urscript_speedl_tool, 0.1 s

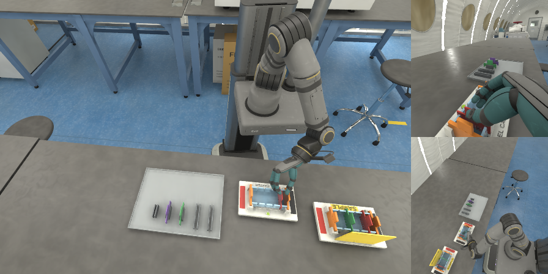R 229 641 254, -7 67 -74, -100 -8 2, 11, tips 13 26 105, 17 50 104, 4 50 104. Camera 1576, -2 81 59, 100 2 0

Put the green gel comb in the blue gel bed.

speedl(in_tool([0.017, 0.192, 0.007, 0.00, 0.00, 0.00]), a=5)
rq_move(215)
set_thumb([0.000, 0.000, 0.000])
set_index([0.000, 0.010, 0.010])
set_middle([0.000, 0.019, 0.010])
